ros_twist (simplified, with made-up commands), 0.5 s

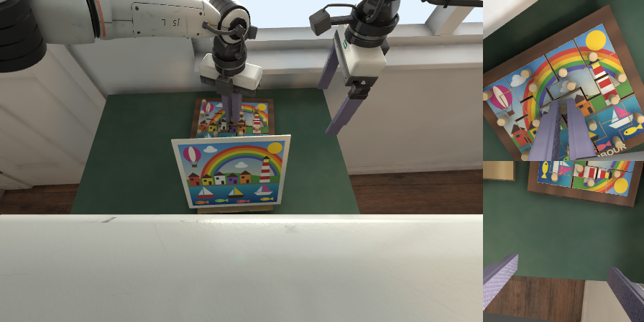R 484 -200 137, 0 0 -100, 100 -3 0, 128. L 523 24 48, -1 0 -100, -37 -93 0, 10. Base. Head 0 62. Camera 134 0 524, 47 0 -88, 0 -100 0

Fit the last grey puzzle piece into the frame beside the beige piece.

right_twist: {linear: {x: 0.000, y: 0.000, z: 0.000}, angular: {x: 0.00, y: 0.00, z: 0.00}}
right_gripper: {position: 0.128}
left_twist: {linear: {x: -0.001, y: 0.000, z: -0.016}, angular: {x: 0.00, y: 0.00, z: 0.00}}
left_gripper: {position: 0.020}
cmd_vel: {linear: {x: 0.000, y: 0.000}, angular: {z: 0.000}}
head: {pan: 0.00, tilt: 0.00}
